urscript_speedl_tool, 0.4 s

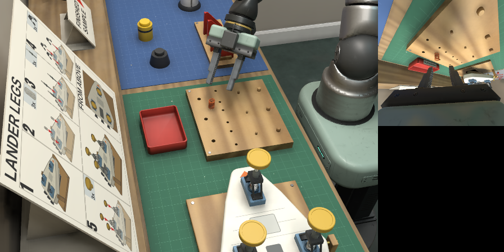R 81 708 816, -29 74 -61, 90 0 -43, 40. Camera 796, 1 72 69, 100 -1 0

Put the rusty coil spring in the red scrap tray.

speedl(in_tool([0.029, -0.021, 0.020, 0.04, 0.00, 0.05]), a=5)
rq_move(162)
